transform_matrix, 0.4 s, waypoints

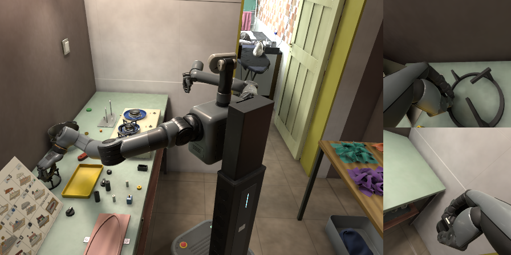R 678 -285 1013, 3 -1 -100, 97 -26 3, 25, tips 16 25 124, 25 66 125, 6 67 124, -14 43 56. L 446 704 871, -3 10 -99, 21 -97 -10, 0, tips 16 -40 122, 24 -55 124, 6 -55 124, -13 -40 62. Base. Camera -755 842 1762, 67 -55 -50, -62 -79 4
right matrix: 0.255 0.966 0.027 0.678 0.967 -0.255 -0.006 -0.285 0.002 0.028 -1.000 1.013; gripper: 0.025; thumb: 0.016 0.025 0.124; index: 0.025 0.066 0.125; middle: 0.006 0.067 0.124; ring: -0.014 0.043 0.056
left matrix: 0.977 0.213 -0.029 0.446 0.215 -0.972 0.096 0.704 -0.008 -0.100 -0.995 0.871; gripper: 0.000; thumb: 0.016 -0.040 0.122; index: 0.024 -0.055 0.124; middle: 0.006 -0.055 0.124; ring: -0.013 -0.040 0.062
base: 0.000 0.000 0.000

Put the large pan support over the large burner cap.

right matrix: 0.255 0.966 0.027 0.678 0.967 -0.255 -0.005 -0.286 0.002 0.028 -1.000 1.013; gripper: 0.010; thumb: 0.019 0.052 0.115; index: 0.024 0.053 0.121; middle: 0.006 0.053 0.118; ring: -0.013 0.043 0.056
left matrix: 0.977 0.214 -0.028 0.446 0.215 -0.972 0.096 0.704 -0.006 -0.100 -0.995 0.876; thumb: 0.025 -0.084 0.091; index: 0.022 -0.028 0.109; middle: 0.006 -0.031 0.109; ring: -0.013 -0.040 0.058
